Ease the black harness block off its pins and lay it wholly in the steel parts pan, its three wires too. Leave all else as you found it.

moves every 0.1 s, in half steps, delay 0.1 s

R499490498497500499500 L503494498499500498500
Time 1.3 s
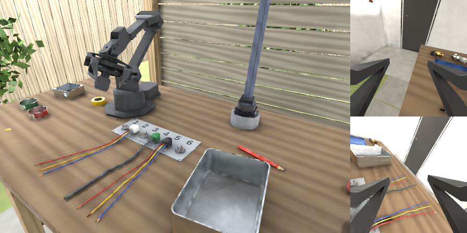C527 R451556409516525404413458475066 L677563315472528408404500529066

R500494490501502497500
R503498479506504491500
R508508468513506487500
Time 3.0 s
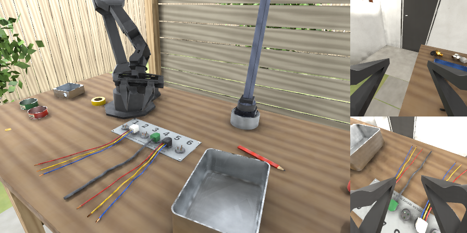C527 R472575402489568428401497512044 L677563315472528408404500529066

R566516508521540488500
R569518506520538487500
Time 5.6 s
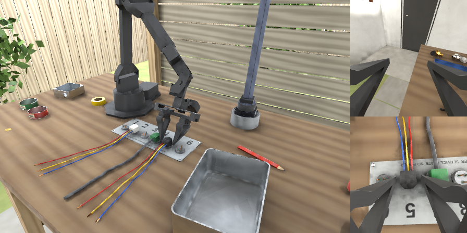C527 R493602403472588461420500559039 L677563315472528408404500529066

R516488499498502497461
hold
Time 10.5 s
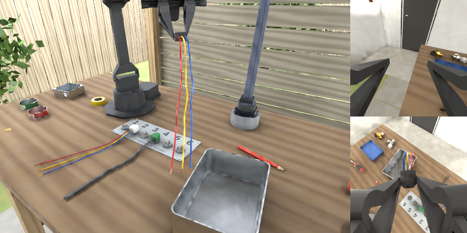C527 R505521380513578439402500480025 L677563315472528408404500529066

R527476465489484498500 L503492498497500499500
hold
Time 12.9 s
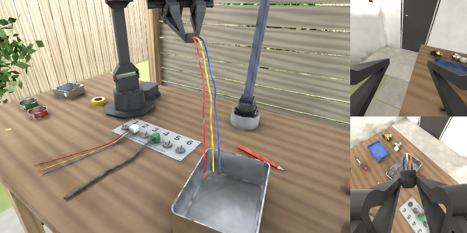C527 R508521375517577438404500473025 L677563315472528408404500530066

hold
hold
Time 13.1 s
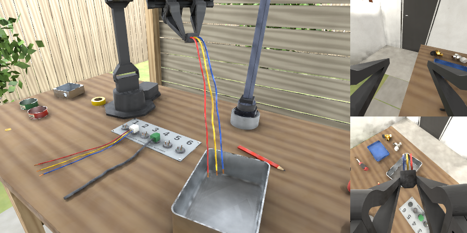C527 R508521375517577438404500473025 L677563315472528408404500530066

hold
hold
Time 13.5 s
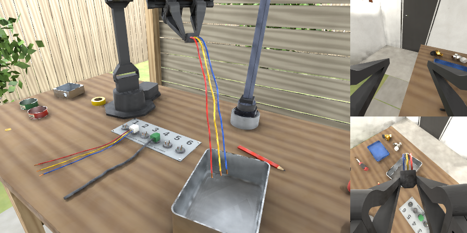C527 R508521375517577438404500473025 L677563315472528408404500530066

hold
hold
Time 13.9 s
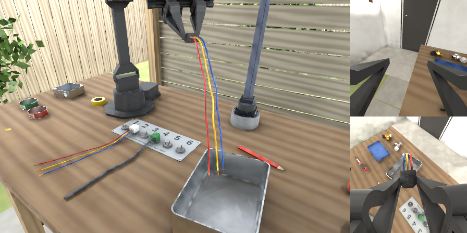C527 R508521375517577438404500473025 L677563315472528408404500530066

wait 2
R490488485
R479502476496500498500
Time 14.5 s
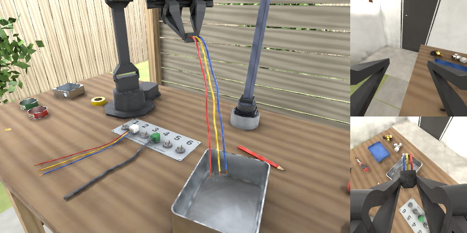C527 R507521374517576438404500473025 L677563315472528408404500530066

R442582460511504509500
R449592464514502510500
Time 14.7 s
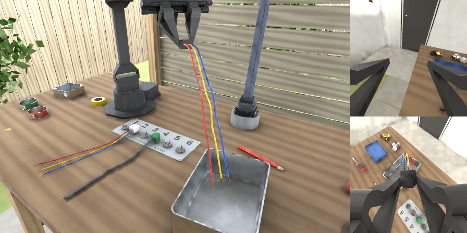C527 R503526371515578440403499474025 L677563315472528408404500530066

R480600470515496512500
R514602474515488512500
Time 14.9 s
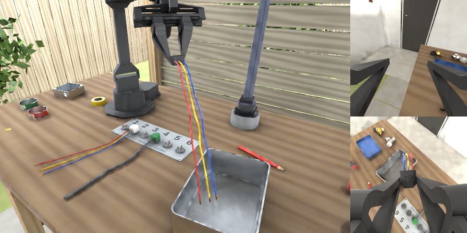C527 R499534368512581443403497474025 L677563315472528408404500530066

R552600484515480514500
R577594492512474514500
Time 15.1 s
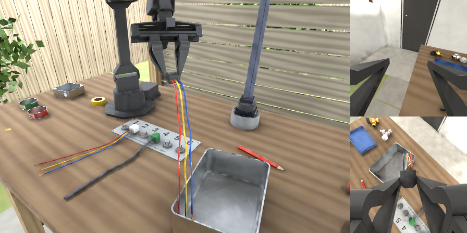C527 R499543366511584448404495472025 L677563315472528408404500530066

R597590497513468515500
R606582493510466515500
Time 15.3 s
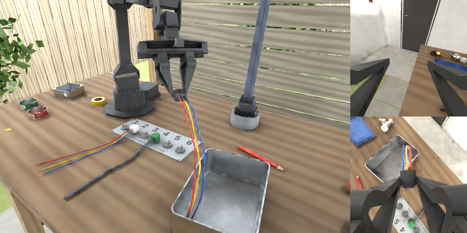C527 R505552365510587453407492465025 L677563315472528408404500530066

R600576481508464516500
R589572471507464517500
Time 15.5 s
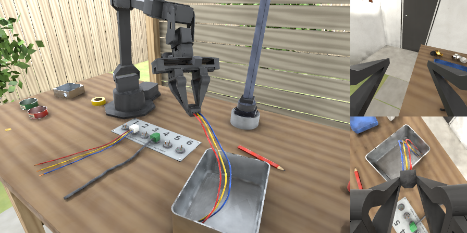C527 R513560365510590458411489456025 L677563315472528408404500530066

R571572462505462518500
R555570456503460519500
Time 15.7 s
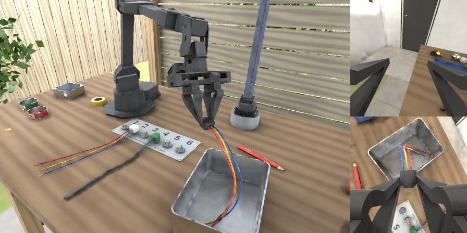C527 R519568363509592462417486447025 L677563315472528408404500530066

R545568453501458519500
R540566452501458519500
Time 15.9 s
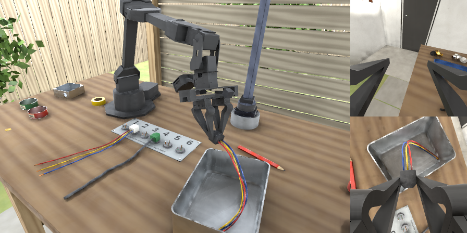C527 R523575360507593465424482437025 L677563315472528408404500530066

R530564455500460517500
R518564459498464516500
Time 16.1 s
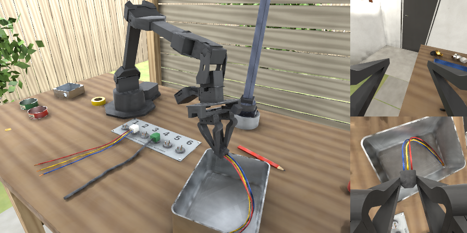C527 R525582357506594467433479429025 L677563315472528408404500530066

R503558462499468513500
R491550462498474511500
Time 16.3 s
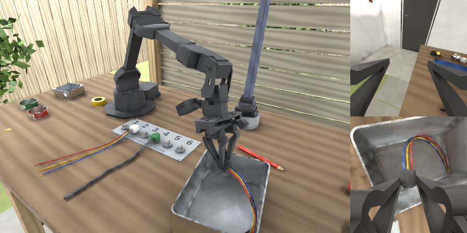C527 R526589355504595469442477422025 L677563315472528408404500530066

R486538466497482507500
R487530470498490504500
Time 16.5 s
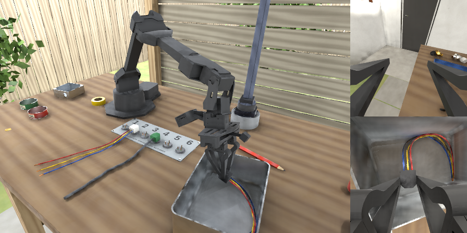C527 R526595353503596471449476417025 L677563315472528408404500530066

R494524477496494501500
R499518481
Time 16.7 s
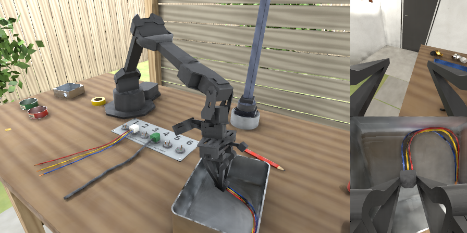C527 R524600352502596472452476416025 L677563315472528408404500530066

R502506484
hold
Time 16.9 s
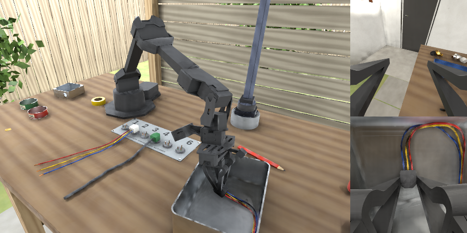C527 R525602351502596471452476416025 L677563315472528408404500530066

hold
hold
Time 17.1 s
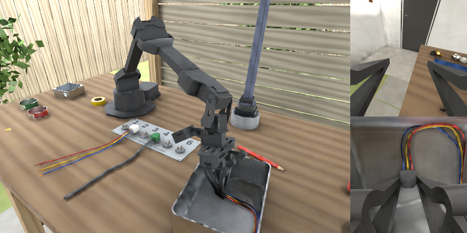C527 R525602351503595470452475416025 L677563315472528408404500530066

hold
R497496495498500501510
hold
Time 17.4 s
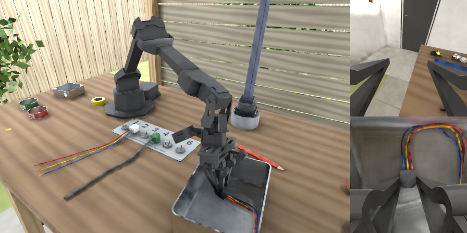C527 R525602351503595470452475416025 L677563315472528408404500530066

R497494495
hold
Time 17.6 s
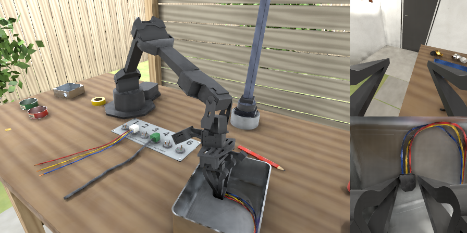C527 R525603351502596471453475416035 L677563315472528408404500530066

R498484494
R497470492496498498500
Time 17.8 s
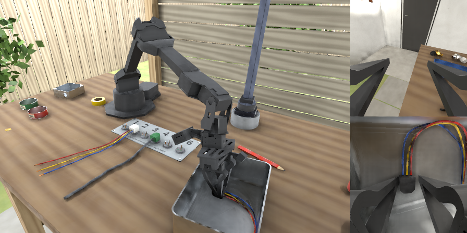C527 R525603351502596471453475416035 L677563315472528408404500530066

R497452492492498496500
R499422491488498493500
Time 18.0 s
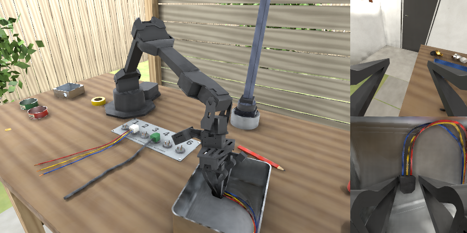C527 R525603351502596471453475415035 L677563315472528408404500530066

R499386491482500488531
R497356495477498484500
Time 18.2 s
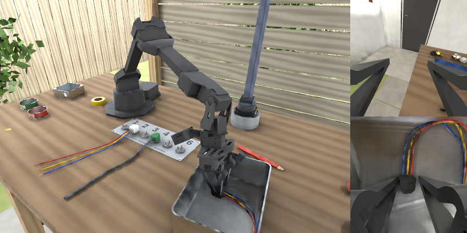C527 R524602351502596471453475415035 L677563315472528408404500530066

R492348506475498481500
R485362520476500482500
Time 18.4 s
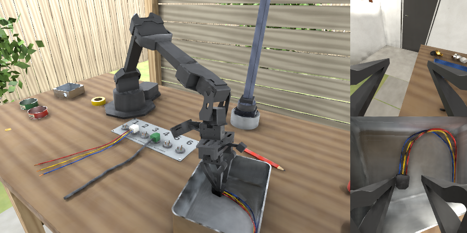C527 R524593352505594466453473416053 L677563315472528408404500530066

R478378532476502482500
R476392540477502480500
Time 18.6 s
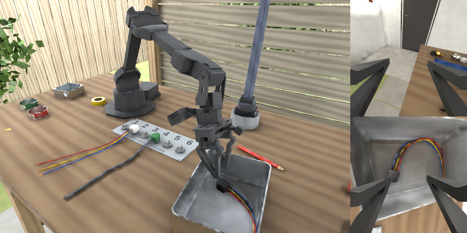C527 R523585353509592462452471417066 L677563315472528408404500530066

R474402544475504478500
R474408547475504474500
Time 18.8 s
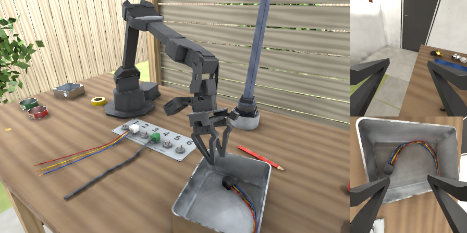C527 R521580357512590458450469419066 L677563315472528408404500530066

R475414546475506474500
R476420540476504475500
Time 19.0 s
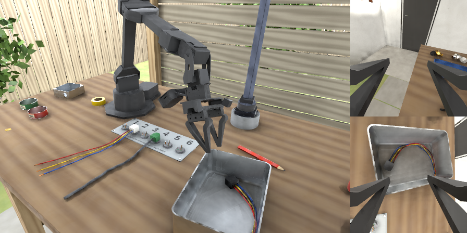C527 R519575361517587453448468421066 L677563315472528408404500530066

R480430531478504478500
R485444520
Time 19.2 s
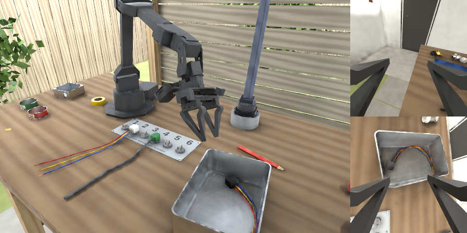C527 R518571364521583449445467423066 L677563315472528408404500530066

R490456509488504489500
hold
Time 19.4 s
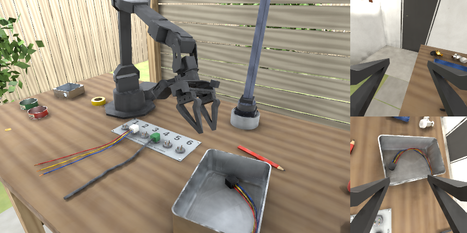C527 R517569366524581446444466425066 L677563315472528408404500530066

hold
hold
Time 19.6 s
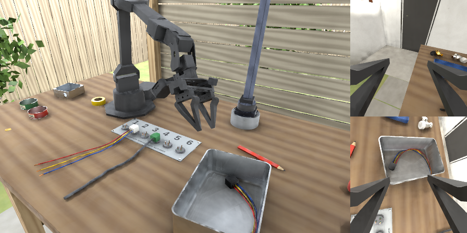C527 R517569366524581446443466425066 L677563315472528408404500530066

hold
hold
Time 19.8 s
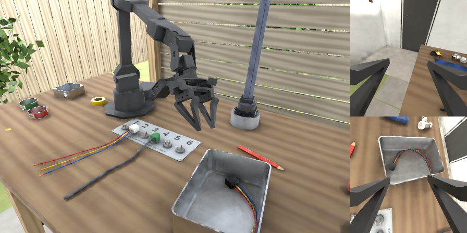C527 R517569366524580446443466425066 L677563315472528408404500530066

hold
hold
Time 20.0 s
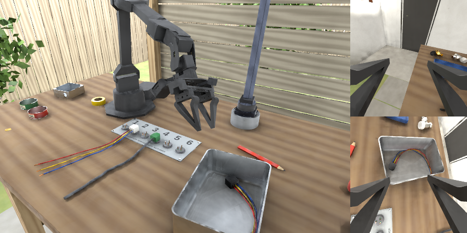C527 R517569366524580446443466425066 L677563315472528408404500530066

hold
hold
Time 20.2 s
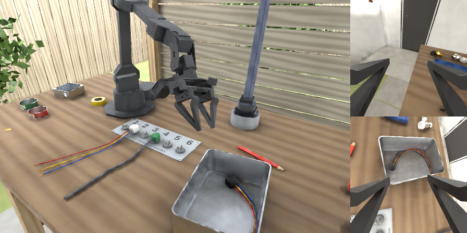C527 R517569366524580446443466425066 L677563315472528408404500530066

hold
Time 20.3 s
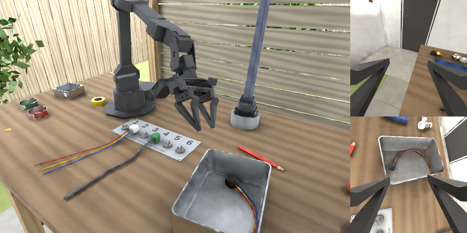C527 R517569366524580446443466425066 L677563315472528408404500530066

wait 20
L503494498
done
